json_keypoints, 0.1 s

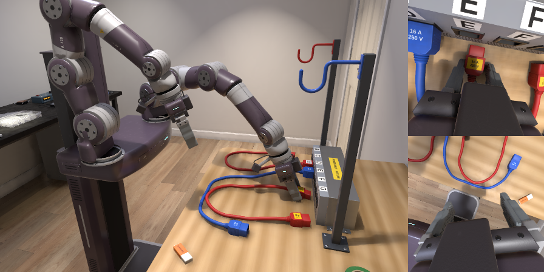R 325 -130 235, 30 17 -94, 50 -87 1, 94. L 644 -7 17, 43 0 -91, 1 -100 0, 44. Base. Camera 604 -839 540, -29 88 -37, 95 30 -3
{"right": {"points": [288.9, -149.9, 347.9, 296.4, -80.5, 234.9, 353.4, -179.2, 235.5]}, "left": {"points": [593.4, -7.2, 126.0, 644.7, -38.8, 17.4, 644.2, 25.1, 17.4]}, "base": [0.0, 0.0, 0.000]}

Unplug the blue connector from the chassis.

{"right": {"points": [288.5, -149.7, 348.0, 296.1, -80.4, 234.9, 353.1, -179.1, 235.7]}, "left": {"points": [593.5, -7.0, 132.9, 644.8, -38.6, 24.3, 644.3, 25.2, 24.3]}, "base": [-0.1, 0.0, 0.000]}
